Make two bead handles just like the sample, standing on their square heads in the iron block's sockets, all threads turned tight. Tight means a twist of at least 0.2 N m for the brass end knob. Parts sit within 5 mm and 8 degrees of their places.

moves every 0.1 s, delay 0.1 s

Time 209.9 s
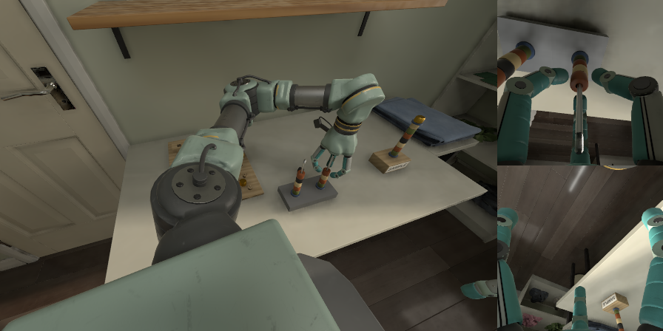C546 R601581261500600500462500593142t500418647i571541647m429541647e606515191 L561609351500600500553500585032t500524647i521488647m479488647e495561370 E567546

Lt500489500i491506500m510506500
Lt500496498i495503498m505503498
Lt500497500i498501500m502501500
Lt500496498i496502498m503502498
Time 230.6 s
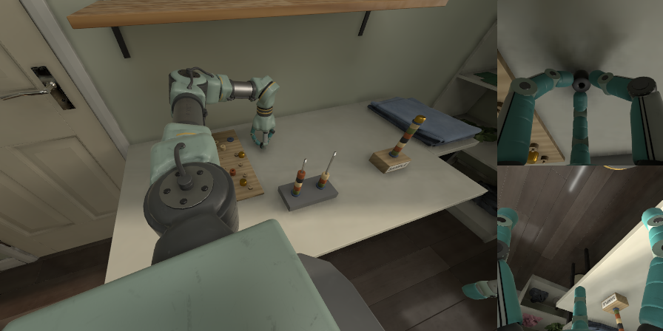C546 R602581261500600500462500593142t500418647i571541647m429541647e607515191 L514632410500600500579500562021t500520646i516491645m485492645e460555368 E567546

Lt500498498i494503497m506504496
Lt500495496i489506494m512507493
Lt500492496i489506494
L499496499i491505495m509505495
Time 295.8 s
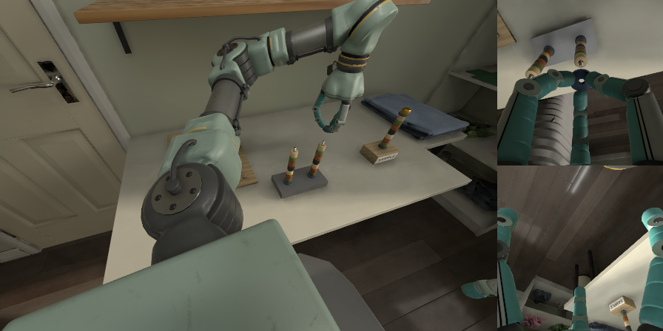C546 R601581261500600500462500593142t500418647i571541647m429541647e606514191 L556576363500600500585500552017t500516646i514493646m485492646e491541370 E567546

L499508498
L499517498
L498525498
L498527498
L498524498
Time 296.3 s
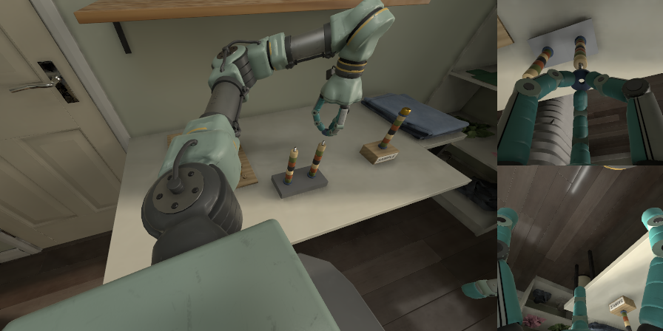C546 R601581261500600500462500593142t500418647i571541647m429541647e606514191 L556580363500600500585500552017t500516646i514493646m485492646e490543370 E567546

L499519499
hold
L499505499
hold
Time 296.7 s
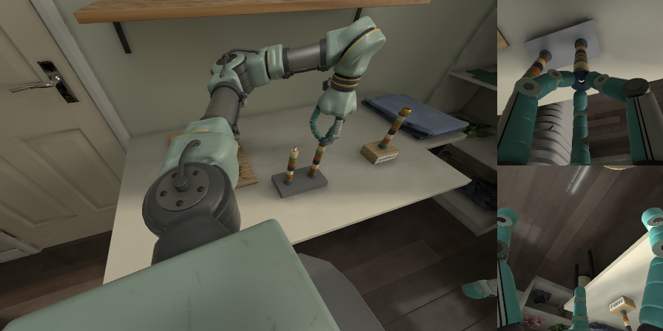C546 R601581261500600500462500593142t500418647i571541647m429541647e606514191 L556587362500600500585500552017t500516646i514493646m485492646e489547371 E567546

hold
hold
L500502498
L500504499
L500505499t500496497i493503495m507504495
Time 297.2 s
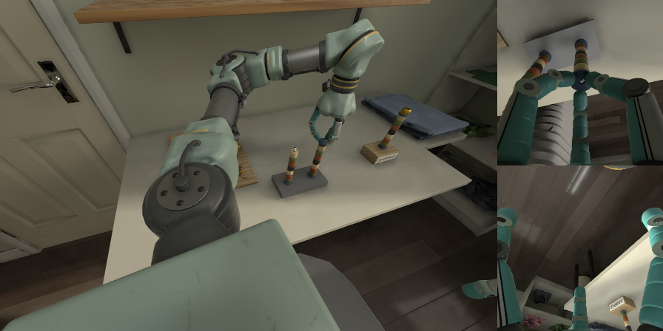C546 R601581261500600500462500593142t500418647i571541647m429541647e606514191 L556588362500600500585500552017t500516646i514493646m485492646e489548371 E567546

L499502499t500505500i502498499m498498499
Lt500510501i509494501m492495501
Lt500511502i510493502m490494502
Lt500507501m492495502
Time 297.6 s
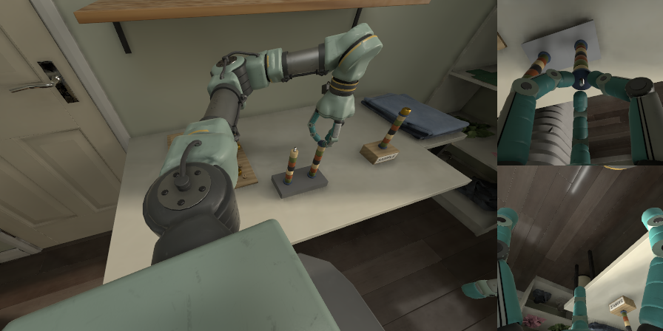C546 R601581261500600500462500593142t500418647i571541647m429541647e606514191 L556590362500600500585500552023t500521646i516491645m484491645e489548371 E567546

hold
Li501499500m499499500
L499497499
L499488499
L497478501
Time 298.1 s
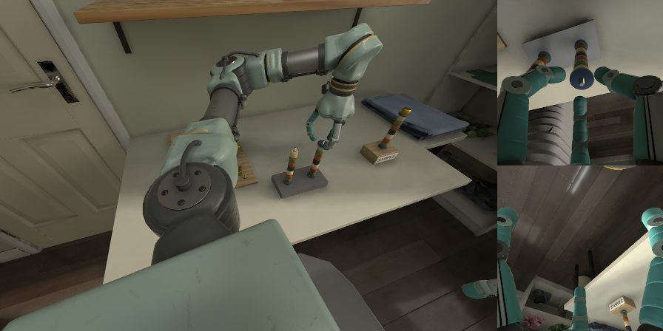C546 R601581261500600500462500593142t500418647i571541647m429541647e606514191 L556589362500600500585500552039t500528647i524486647m476486647e488548371 E567546

L491474506
L482477513
L468489525
L457502534
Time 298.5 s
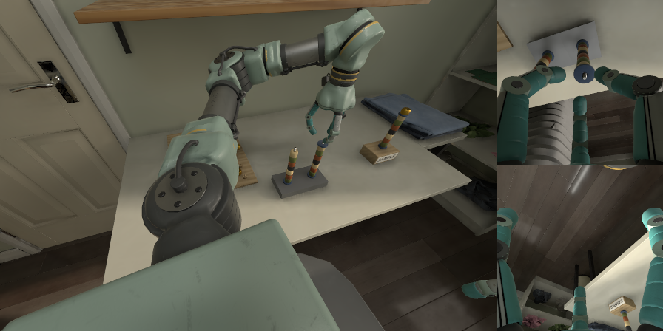C546 R601581261499600500462500593142t500418647i571541647m429541647e606514191 L554584364500600500585500552039t500528647i524486647m476486647e487545371 E567546

L450516541
L448528542
L449537542
L449541541
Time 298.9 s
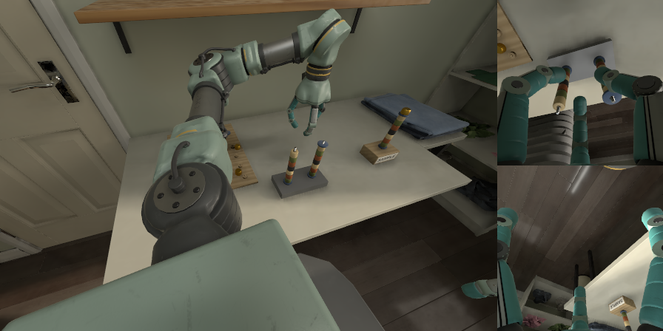C546 R601581261500600500462500593142t500418647i571541647m429541647e606514191 L541586375500600500585500553039t500528647i524486647m476486647e474547370 E567546

L448538542
L446534544
L444528546
L442524547
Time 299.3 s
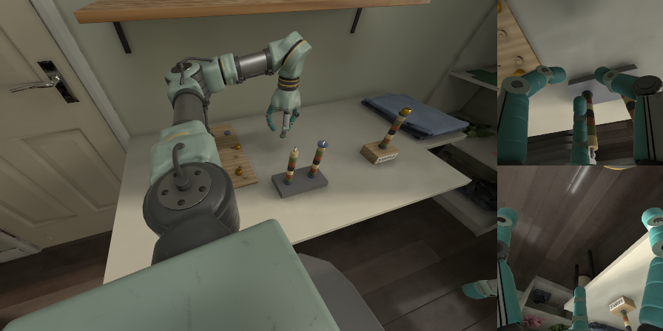C546 R601581261500600500462500593142t500418647i571541647m429541647e606514191 L526599388500600500585500552039t500528647i524486647m476486647e459551368 E567546

L442522548
L441521548
L441521548
L441521548
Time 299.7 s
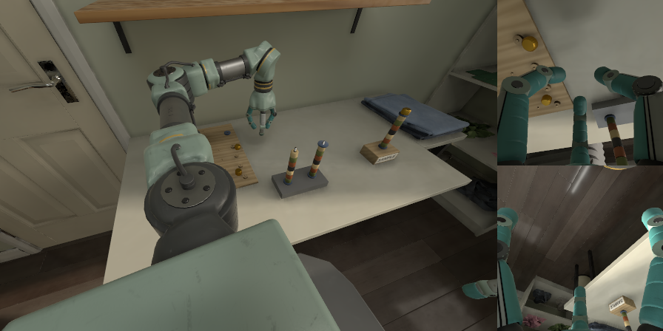C546 R602581261500600500462500593142t500418647i571541647m429541647e607514191 L509606403500600499585500552039t500528647i524486647m476486647e450552365 E567546

L442521548
L442521548
L442521547
L444521545
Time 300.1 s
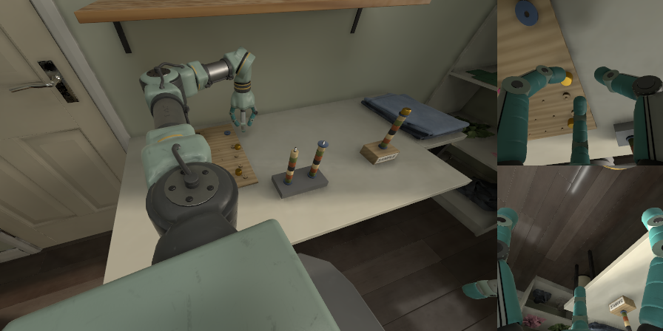C546 R602581261500600500462500593142t500418647i571541647m429541647e607514191 L492613418500600499585500552039t500528647i524486647m476486647e447552364 E567546

L453521538
L464518529
L478512517
L488506508
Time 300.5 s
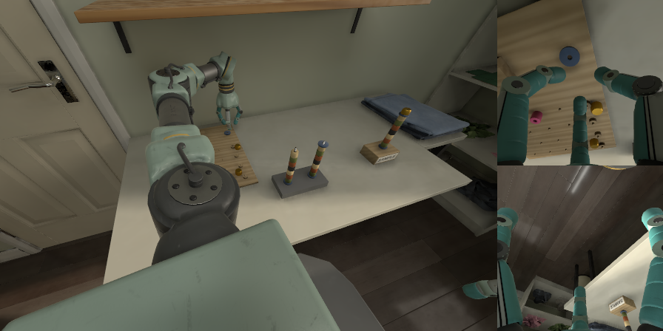C546 R602581261500600500462500593142t500418647i571541647m429541647e607515191 L477620430500600499585500552039t500528647i524486647m476486647e451553365 E567546

hold
hold
hold
hold
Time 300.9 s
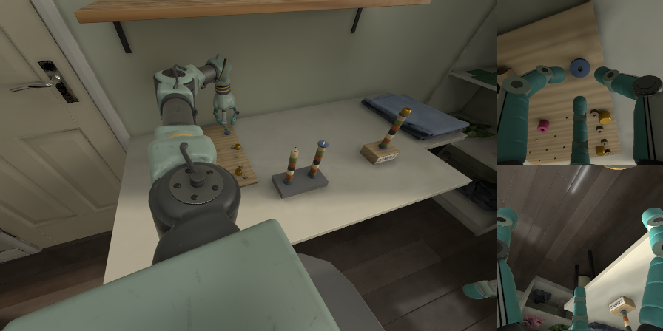C546 R602581261500600500462500593142t500418647i571541647m429541647e607515191 L474622433500600500585500552039t500528647i524486647m476486647e452554366 E567546

L500508498
L499518498
L499525498
L499526499
L499519499
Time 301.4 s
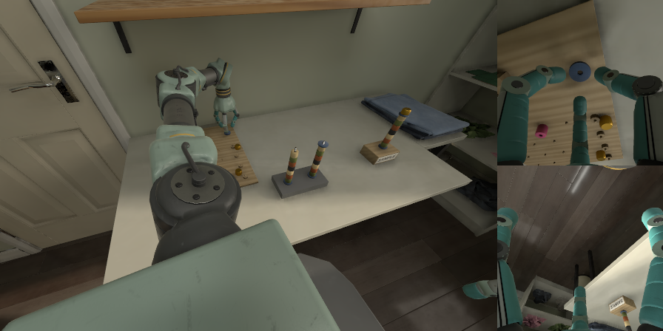C546 R602581261500600500462500593142t500418647i571541647m429541647e607514191 L474626433500600500585500552039t500528647i524486647m476486647e453555366 E567546

hold
L500503498
Lt500495500i496503500m504502500
Lt500487500i489507500m511506500
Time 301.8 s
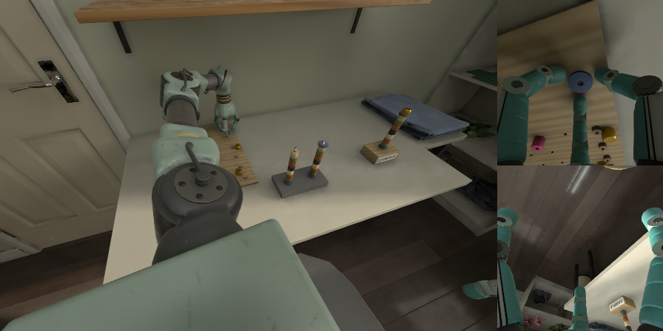C546 R602581261500600500462500593142t500418647i571541647m429541647e607514191 L474631433500600500585500552039t500528647i524486647m476486647e454556366 E567546

Lt500487500m511506500
Lt500498499i497502499m503502499
Lt500495497i493504496m507504496
Li493504495m507505495
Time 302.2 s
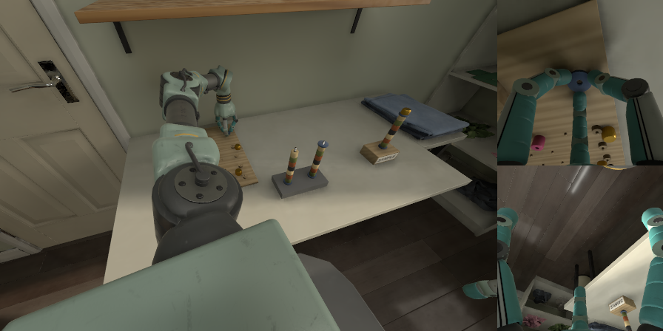C546 R602581261500600500462500593142t500418647i571541647m429541647e607515191 L474631433500600500585500553024t500520647i518490647m482489647e454556367 E567546

L500497499t500493497i492504496m508505496
L500490498t500494498i493504497m507505497
L501481497i494503498m506504498
L504471493t500496498i493504497m507504497
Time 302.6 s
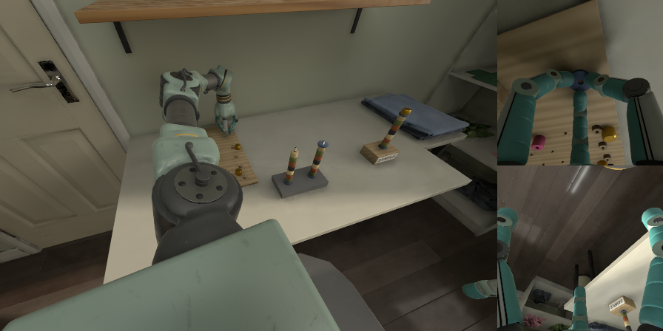C546 R602581261500600500462500593142t500418647i571541647m429541647e607515191 L474631433500600500585500552017t500516645i515492645m485491645e454556367 E567546

L509463487t500495498i492504497m508504497
L518462474t500494498i491505496m509505496
Re500500503 L528464461t500493497i490505495m510505495e474495489
L535468451t500492496i489506494m511506494e474498489
